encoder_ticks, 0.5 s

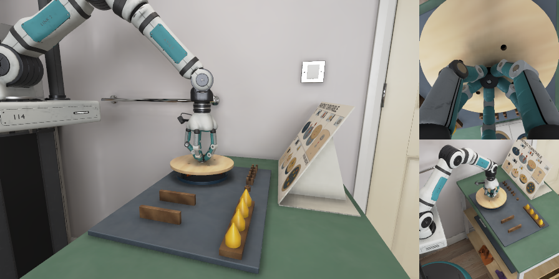R joints -30 44 93 0 44 4, 562 292 84, 0 0 -100, 90 44 0, 21, tips 0 -18 146, 18 -7 146, 11 15 147, -12 15 146, -18 -6 146. Torso joints 666. Base. Camera 928 -368 288, -45 87 -19, 89 46 0
1705,2543,3103,2047,2544,2096,21,0,-18,146,18,-7,146,11,15,147,-12,15,146,-18,-6,146,666,0,0,2048

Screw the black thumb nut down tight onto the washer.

1706,2542,3105,2050,2541,2780,6,0,-7,141,5,1,139,2,2,139,-2,4,139,-4,-2,139,666,0,0,2048
